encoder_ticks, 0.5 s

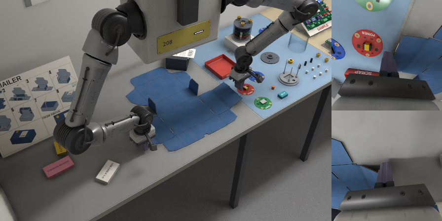R joints 18 39 -113 113 3 -71 -82, 43 -163 852, 0 0 -100, 16 -99 0, 0. L joints 12 69 -119 111 -22 -44 -56, -43 395 873, 0 0 -100, 15 -99 0, 0. Torso joints 599. Base. Camera 1056 -610 2151, -62 34 -70, 50 87 -2
2256,2490,760,3336,2084,1238,1113,0,2184,2838,696,3311,1802,1547,1416,0,599,0,0,2048

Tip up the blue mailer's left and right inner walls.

2229,2465,756,3327,2066,1222,1129,0,2144,2802,707,3235,1761,1570,1469,1,599,0,0,2048
